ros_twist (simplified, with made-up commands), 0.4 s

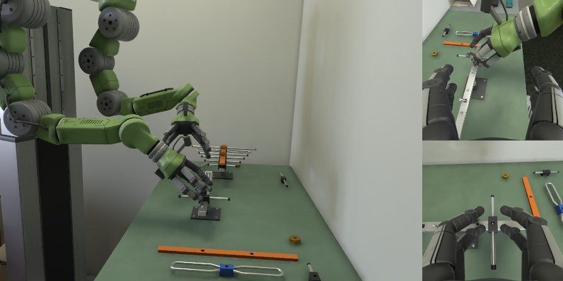R 556 -29 114, 73 29 -62, 37 -93 0, 26, tips 18 -21 147, 18 21 147, -18 21 147, -18 -21 147. L 445 57 191, 37 -69 -62, -89 -46 -2, 126, tips 18 74 147, 18 -74 147, -18 -74 147, -18 74 147. Base. Camera 949 -846 444, -41 89 -20, 91 42 4

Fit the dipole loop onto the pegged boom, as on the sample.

right_twist: {linear: {x: 0.028, y: -0.065, z: 0.067}, angular: {x: 0.00, y: 0.00, z: 0.00}}
right_gripper: {position: 0.030}
right_thumb: {thumb_x: 0.000, thumb_y: -0.005, thumb_z: 0.000}
right_index: {index_x: 0.000, index_y: 0.006, index_z: -0.001}
right_middle: {middle_x: 0.000, middle_y: 0.003, middle_z: 0.000}
right_ring: {ring_x: 0.000, ring_y: -0.003, ring_z: 0.000}
left_twist: {linear: {x: -0.001, y: 0.000, z: 0.000}, angular: {x: 0.00, y: 0.00, z: 0.00}}
left_gripper: {position: 0.126}
left_thumb: {thumb_x: 0.000, thumb_y: 0.000, thumb_z: 0.000}
left_index: {index_x: 0.000, index_y: 0.000, index_z: 0.000}
left_middle: {middle_x: 0.000, middle_y: 0.000, middle_z: 0.000}
left_ring: {ring_x: 0.000, ring_y: 0.000, ring_z: 0.000}
cmd_vel: {linear: {x: 0.000, y: 0.000}, angular: {z: 0.000}}
